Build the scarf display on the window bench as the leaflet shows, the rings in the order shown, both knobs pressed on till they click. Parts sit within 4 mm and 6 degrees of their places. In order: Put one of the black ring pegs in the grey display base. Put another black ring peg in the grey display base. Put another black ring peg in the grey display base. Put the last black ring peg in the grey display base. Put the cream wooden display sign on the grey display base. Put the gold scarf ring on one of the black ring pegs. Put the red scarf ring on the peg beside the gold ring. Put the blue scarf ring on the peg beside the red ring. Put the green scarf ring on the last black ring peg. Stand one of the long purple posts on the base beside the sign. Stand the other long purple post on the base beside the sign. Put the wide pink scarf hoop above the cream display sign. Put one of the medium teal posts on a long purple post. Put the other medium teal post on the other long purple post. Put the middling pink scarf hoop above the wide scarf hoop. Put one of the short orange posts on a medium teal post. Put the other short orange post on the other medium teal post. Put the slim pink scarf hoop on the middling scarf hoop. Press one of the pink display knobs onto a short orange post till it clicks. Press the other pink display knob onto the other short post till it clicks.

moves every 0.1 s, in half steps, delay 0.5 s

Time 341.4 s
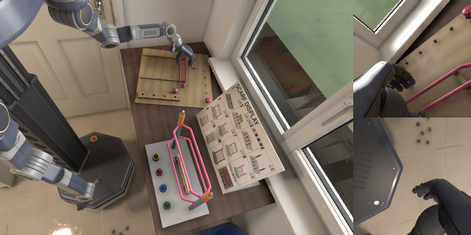C558 R398800303424558529541578452096t515488623i521606624m504606625r487607622l472604602e397677306 L533714480500600500400500501053t515487624i521419626m504419625r487419622l472416609e435660454

L496528499
L498522499
L499514498
L499506498
hold
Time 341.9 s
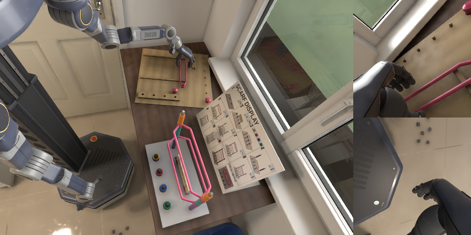C558 R398800303424558529541578452096t515488623i521606624m504606625r487607622l472604602e397677306 L533720480500600500400500500053t515487624i521419626m504419625r487419622l472416609e436661453

hold
Lt500495500i500504500m500504500r500504500l500503500
Lt500494500i500505500m500505500r500505500l500504500
Li500505500r500505500l500504500
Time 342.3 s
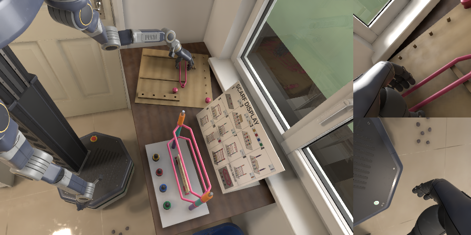C558 R398800303424558529541578452096t515488623i521606624m504606625r487607622l472604602e397677306 L533723480500600500400500500053t515487624i521419626m504419625r487419622l472416609e436662452

Lt500496500i500506500m500505500r500505500l500504500
Lt500496500i500506500m500505500r500505500l500504500
Lt500501500i500501500r500505500l500504500
Lt501496499i500502499m500499500r500505500l500506500
Lt501490499i500504499m500499500r500501500
